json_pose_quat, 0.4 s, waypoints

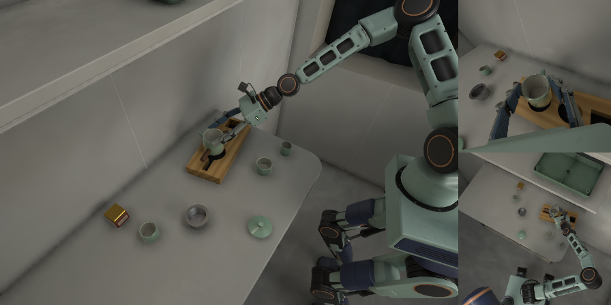R 647 -31 125, 71 43 -57, 52 -86 0, 70. Camera 378 553 748, 24 -62 -75, -94 -35 -1
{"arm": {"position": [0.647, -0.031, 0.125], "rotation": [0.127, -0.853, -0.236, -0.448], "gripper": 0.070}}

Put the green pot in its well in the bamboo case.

{"arm": {"position": [0.642, -0.030, 0.121], "rotation": [0.135, -0.851, -0.241, -0.447], "gripper": 0.058}}
